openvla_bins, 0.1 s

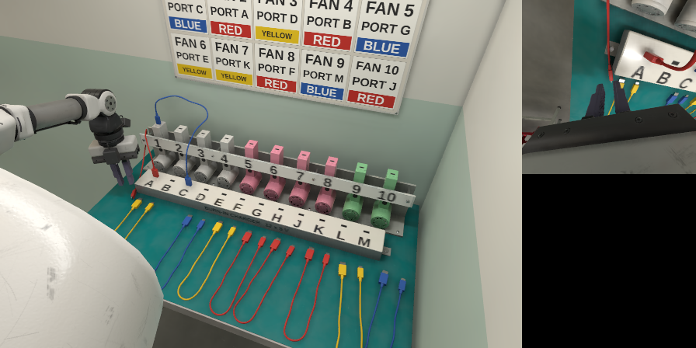R -371 16 959, 8 83 55, 99 -14 6, 17. Base. Camera 691, -1 -76 -65

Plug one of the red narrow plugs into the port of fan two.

130 134 132 135 133 131 38 128 128 128
